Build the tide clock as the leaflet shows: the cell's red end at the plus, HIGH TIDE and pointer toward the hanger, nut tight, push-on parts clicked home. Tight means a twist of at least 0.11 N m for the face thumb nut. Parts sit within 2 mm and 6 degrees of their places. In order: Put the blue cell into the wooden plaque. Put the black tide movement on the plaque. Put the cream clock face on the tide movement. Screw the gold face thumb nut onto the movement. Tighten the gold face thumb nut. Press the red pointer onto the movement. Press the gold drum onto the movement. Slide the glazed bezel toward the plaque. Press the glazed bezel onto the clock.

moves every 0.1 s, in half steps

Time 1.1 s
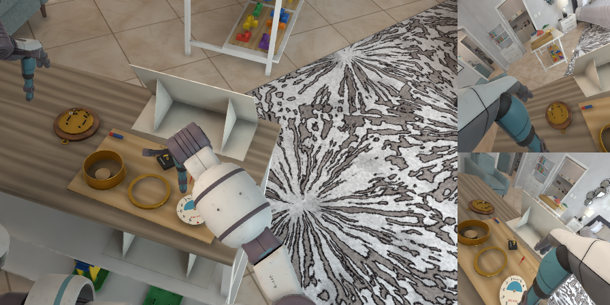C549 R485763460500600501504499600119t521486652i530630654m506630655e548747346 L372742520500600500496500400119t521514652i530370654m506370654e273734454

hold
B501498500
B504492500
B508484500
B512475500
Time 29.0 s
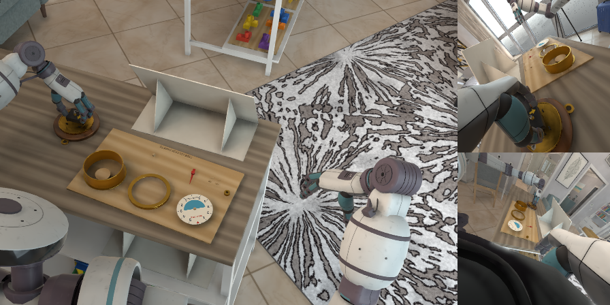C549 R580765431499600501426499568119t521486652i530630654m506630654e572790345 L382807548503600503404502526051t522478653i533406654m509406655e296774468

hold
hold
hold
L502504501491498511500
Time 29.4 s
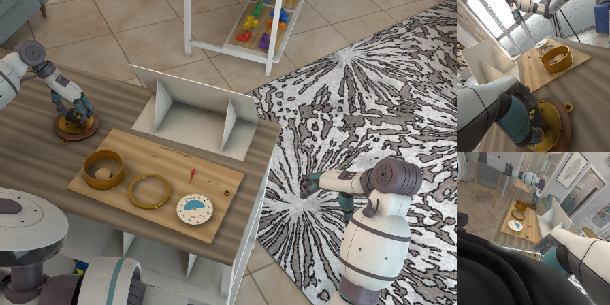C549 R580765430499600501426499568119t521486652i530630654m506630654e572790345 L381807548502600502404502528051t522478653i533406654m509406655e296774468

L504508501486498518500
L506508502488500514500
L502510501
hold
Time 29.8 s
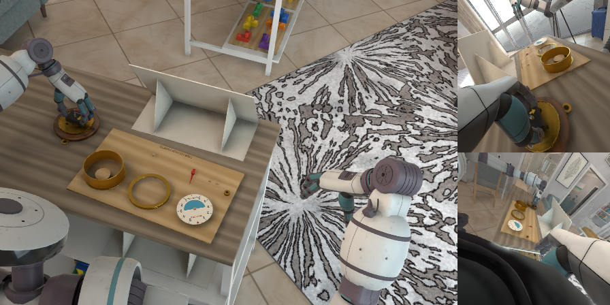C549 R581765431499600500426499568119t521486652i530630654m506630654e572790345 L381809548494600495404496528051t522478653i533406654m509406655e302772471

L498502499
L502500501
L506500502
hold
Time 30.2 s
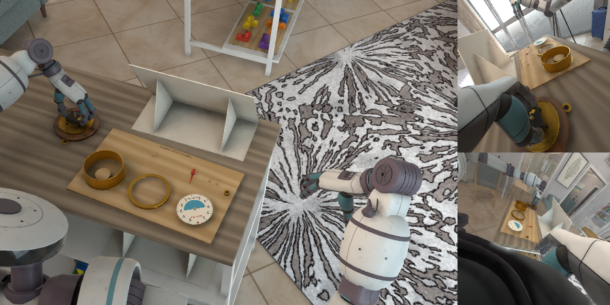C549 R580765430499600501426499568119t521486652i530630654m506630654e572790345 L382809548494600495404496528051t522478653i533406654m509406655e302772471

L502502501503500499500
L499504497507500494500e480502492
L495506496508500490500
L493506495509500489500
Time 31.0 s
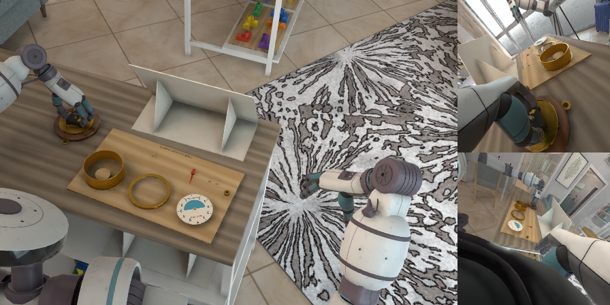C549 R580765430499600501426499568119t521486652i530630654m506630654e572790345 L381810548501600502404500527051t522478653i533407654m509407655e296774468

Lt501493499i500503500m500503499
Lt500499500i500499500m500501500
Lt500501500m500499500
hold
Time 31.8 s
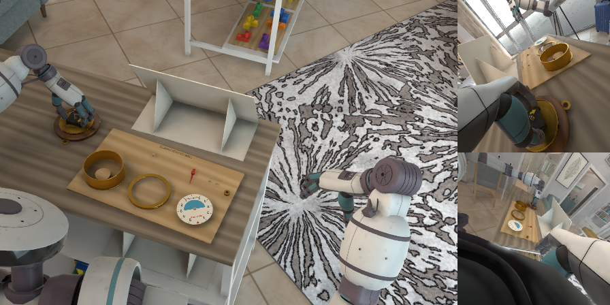C549 R580765430499600501426499568119t521486652i530630654m506630654e572790345 L381811548501600502404500527060t522482653i534402655m509402655e296774468

Lt500504500i500496500
Lt500502500i500498500
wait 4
L500494500
L500482500
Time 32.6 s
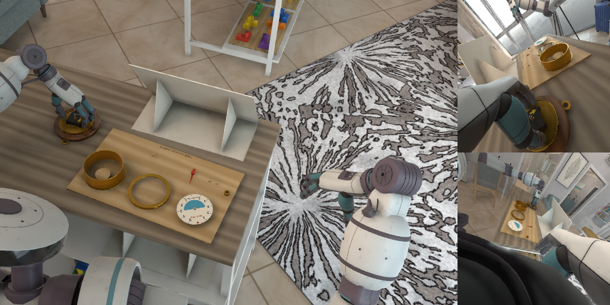C549 R580765430499600501426499568119t521486652i530630654m506630654e572790345 L381810548501600502404500527066t521485653i534399655m509399655e296774468

L500468500
L500460500
L500466500
L500482500
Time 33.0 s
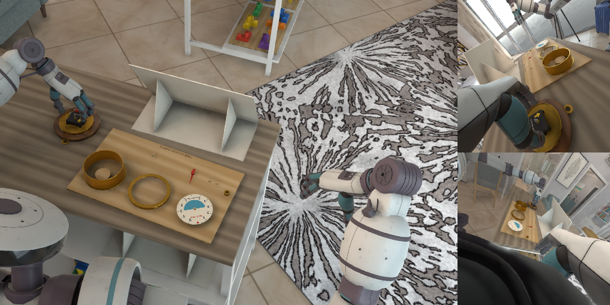C549 R580765430499600501426499568119t521486652i530630654m506630654e572790345 L381803548501600502404501527066t522485653i534399655m509399655e296771468

hold
hold
L513492490500496500500t500501500i500499500m500499500
L529484475500492500500t500505500i500495500m500495500e491490496
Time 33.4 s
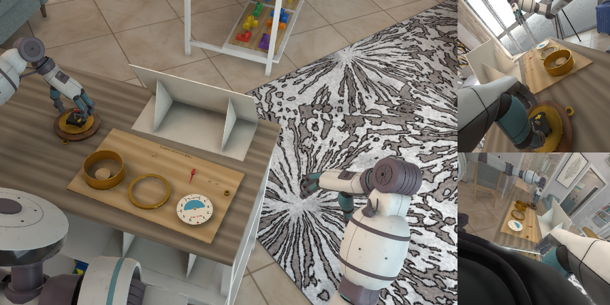C549 R580765431499600500426499568119t521486652i530630654m506630654e572790345 L382803547501600502404501526066t521485653i534399655m509398655e296771468

L554474457500488500500t500508500i500492500m500492500e486486492
L571472440500482500500t500511500i500489500m500490500e484488491
L587478427501478498500t500511500i500489500m500489500e487492495
L597486419499476497500t500511500i500489500m500489500e491492496
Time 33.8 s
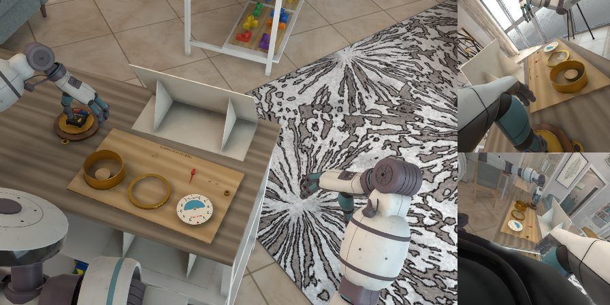C549 R580765430499600501426499568119t521486652i530630654m506630654e572790345 L397797535500600503401500513092t521498653i534386655m509386655e293768467

L603494414499474497500t500511500i500490500m500489500e498492499
L606498413499474497500t500511500i500489500m500489500e506490502
L606500413499474497500t500509499i500492499m500491499e514488508
L606500413499474497500e522484511
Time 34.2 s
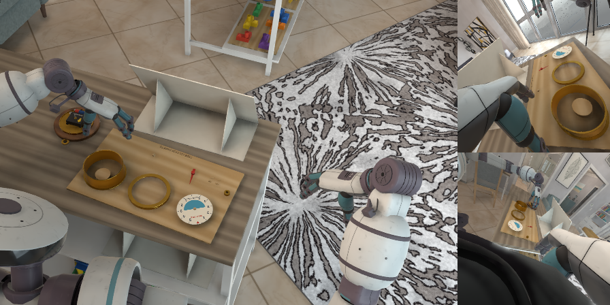C549 R580765430499600500426499568119t521486652i530630654m506630654e572789345 L419796517500600502400500495118t521511653i534373655m509373654e295766468

L604502413499474497500m500498500e533480515
L604500413499474497500e542476519
L604502413499474497500e551478523
L606500413499474497500e561474525
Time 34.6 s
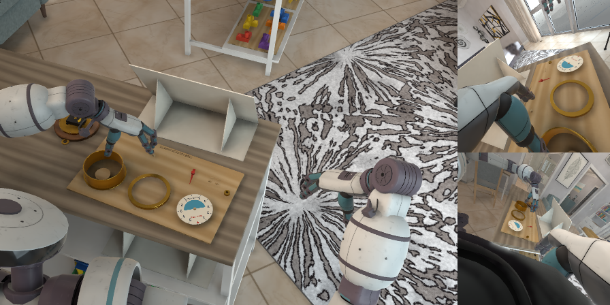C549 R580765430499600500426499568119t521486652i530630654m506630654e572790345 L437797502500600501402500478117t521512652i533377656m509372655e303761472

L605498415499474497500e572468525
L604500413500474500500e585468525
L603500414500474500500e594470525
L604502413501474498500e603470522
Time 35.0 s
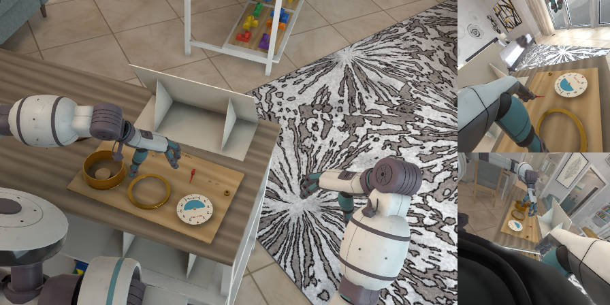C549 R580765430500600500426499568119t521486652i530630654m506630654e572789345 L461796483500600500409500458117t521512652i533377656m509372655e320754477

L603506416501476498500e609472518
L599506419501476498500e613476513
L586514431501478498500e605482508
L571520442501482498500
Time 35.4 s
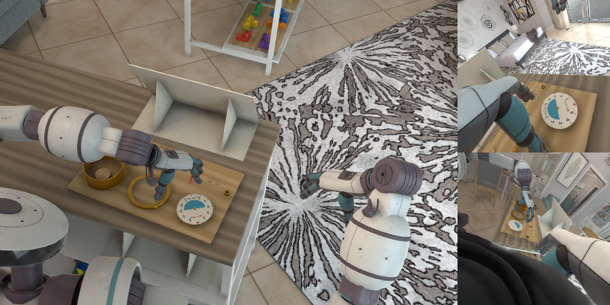C549 R580765430499600500426499568119t521486652i530630654m506630654e572789345 L480799468501600500417501444117t521512652i533377656m509372655e342749480

L556528451500486500500
L549530459500488500500
L541530467501490498500
L532526474501492498500
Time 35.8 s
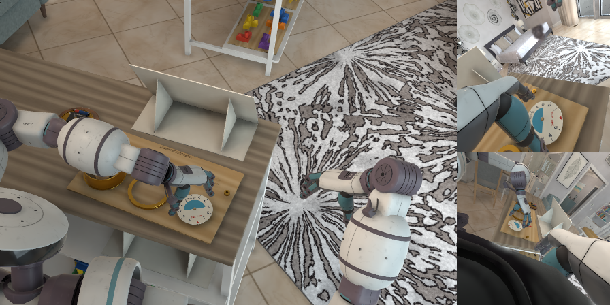C549 R580765430499600500426499568119t521486652i530630654m506630654e572789345 L489804460501600500422501437117t521512652i533377656m509372655e356751480

L517516485
L507506494
hold
hold
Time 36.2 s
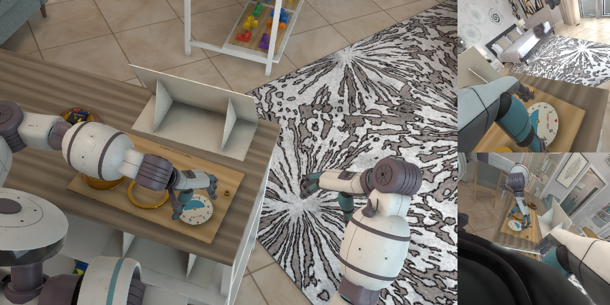C549 R580765430499600501426499568119t521486652i530630654m506630654e572789345 L491806459501600500423501437117t521512652i533377656m509372655e360752480

hold
L499510502
L501520503e497504501
L501526503
L502524501
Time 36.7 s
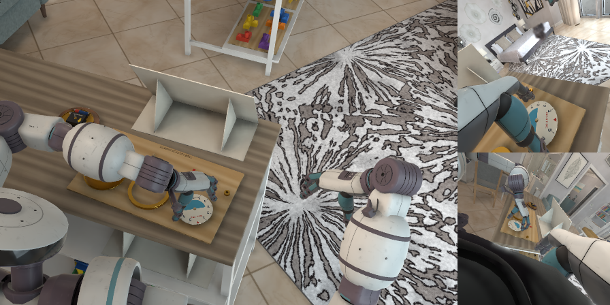C549 R580765430499600501426499568119t521486652i530630654m506630654e572789345 L491808459501600500423501437117t521512652i533377656m509372655e360753480

L500524500
L500520500
L500514500
hold
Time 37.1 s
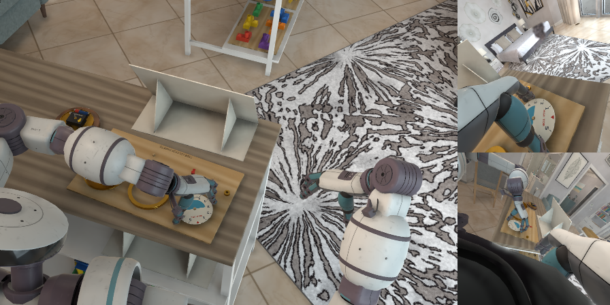C549 R580765430499600501426499568119t521486652i530630654m506630654e572789345 L491813459501600500423501437117t521512652i533377656m509372655e360755480

hold
Lt500495501i500496499m500501500
Lt500492501i500500499m500505500
Li500504499m500508500
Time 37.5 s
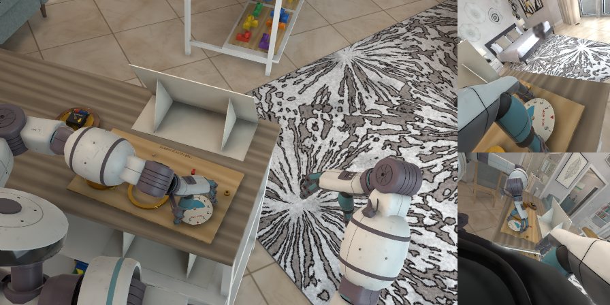C549 R580765430499600501426499568119t521486652i530630654m506630654e572789345 L491813459501600500423501437115t521510653i533376656m509372655e360755480

Lt500495500i500501499m500504500
Lt500501500i500496499m499500500
Lt500495501i500499500m499500500
Lt500492502i500503501m500503500
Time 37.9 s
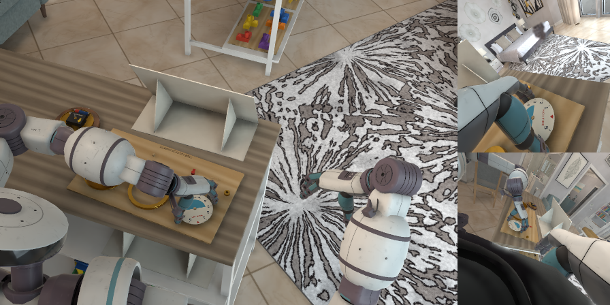C549 R580765430499600501426499568119t521486652i530630654m506630654e572789345 L491813459501600500423501437110t522506653i533375654m509376655e360755480

Lt500491501i500505501m500504500
Lm501505500
hold
hold
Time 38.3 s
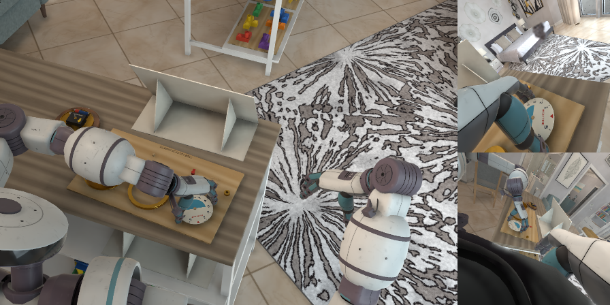C549 R580765430499600501426499568119t521486652i530630654m506630654e572789345 L491813459501600500423501437106t522504653i534378655m509377654e360755480

L500494500
L500488500
L500480500
L500474500
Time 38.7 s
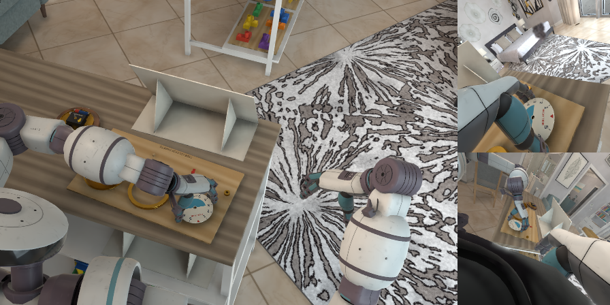C549 R580765430499600501426499568119t521486652i530630654m506630654e572789345 L491811459501600500423501437106t522504653i534378655m509377654e360755480

L502470501
L502470501e501480498
L500480500e501482498
hold
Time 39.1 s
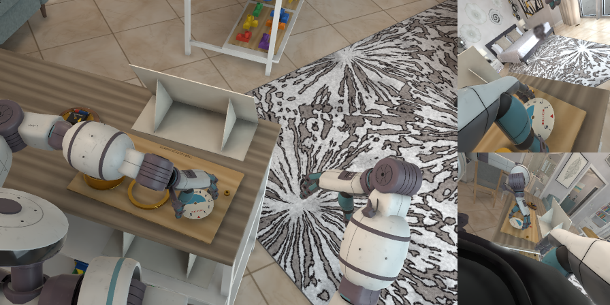C549 R580765430499600501426499568119t521486652i530630654m506630654e572790345 L491806459501600500423501437106t522504653i534378655m509377654e360751480

hold
hold
L487490510500502500500
L471482523500504500500
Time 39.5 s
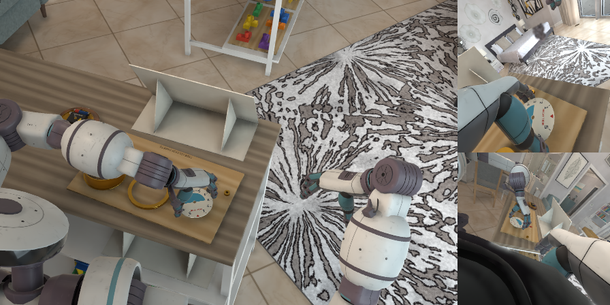C549 R580765430499600501426499568119t521486652i530630654m506630654e572790345 L491805460501600500422501437106t522504653i534378655m509377654e359751480

L449470542500506500500
L430468556500510500500e411496501
L417472568498512499500e391496497
L411484572498512499500
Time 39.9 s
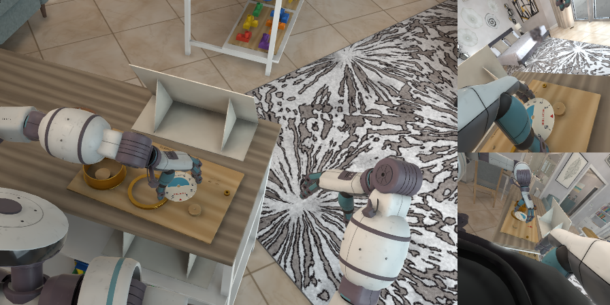C549 R580765430499600501426499568119t521486652i530630654m506630654e572790345 L475799472502600500418501443106t522504653i534378655m509377654e342750480

L410492574498512499500
L410498574500512500500
L409498576500512500500e400518481
L410500574499512502500e403514478
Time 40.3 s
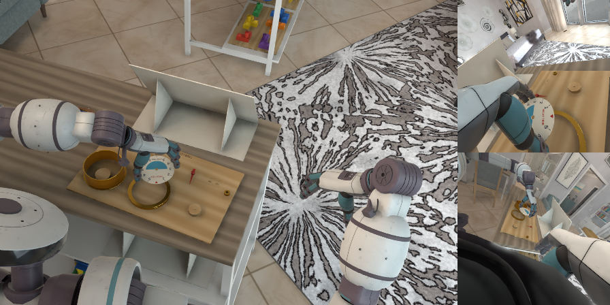C549 R580765431499600501426499568119t521486652i530630654m506630654e572790345 L457798487502600501413502450106t522504653i534378655m509377654e321754477

L410498574497512501500e415516476
L410500574497512501500e422518475
L409500576498512499500e422522473
L409500576500512500500e433518473
